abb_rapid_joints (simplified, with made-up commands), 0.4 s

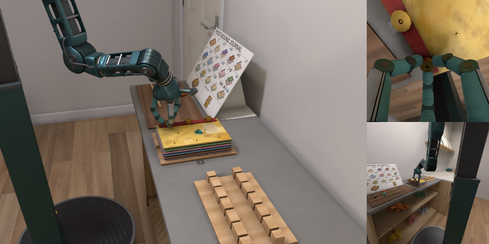R joints 53 8 94 38 -88 112, 353 -253 77, 0 0 -100, -95 -33 0, 19, tips 0 -18 151, 14 8 151, -16 9 151. Torso joints 785. Base. Camera -73 -1148 630, 42 76 -49, 88 -48 0
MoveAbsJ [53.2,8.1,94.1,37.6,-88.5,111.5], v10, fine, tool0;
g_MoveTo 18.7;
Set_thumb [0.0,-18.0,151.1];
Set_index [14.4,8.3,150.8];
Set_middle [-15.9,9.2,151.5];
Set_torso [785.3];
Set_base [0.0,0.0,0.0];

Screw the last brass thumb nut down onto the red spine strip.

MoveAbsJ [46.3,1.4,102.4,12.8,-66.2,160.1], v300, fine, tool0;
g_MoveTo 4.5;
Set_thumb [0.0,-16.8,150.6];
Set_index [12.8,7.2,149.8];
Set_middle [-13.8,7.6,150.5];
Set_base [-0.1,0.0,0.0];
